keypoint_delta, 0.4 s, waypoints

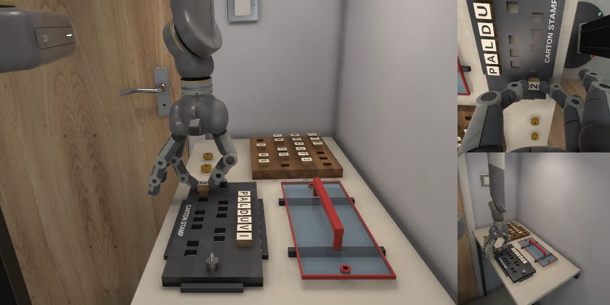R -64 300 630, 0 100 0, -100 0 4, 18, tips 0 -22 175, 30 95 176, 0 20 178, -30 95 177. Camera 354, -1 36 93, 100 4 0

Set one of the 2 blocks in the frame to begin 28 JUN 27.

R500506500485500501515500500t500513495i500500500m500480492r500500500
